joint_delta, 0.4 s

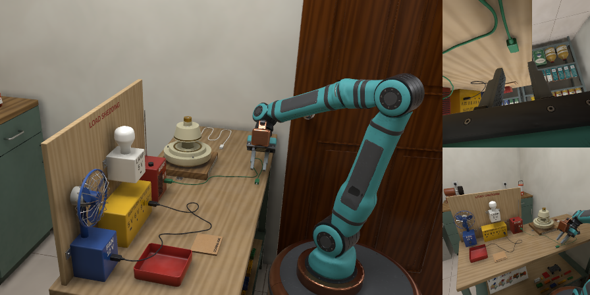R joints 33 -17 134 37 92 -132, 379 -47 59, -1 72 -69, -100 -1 0, 36. Camera 241 1446 792, 17 -90 -40, -98 -20 3

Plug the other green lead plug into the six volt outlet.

R493505515502480493500
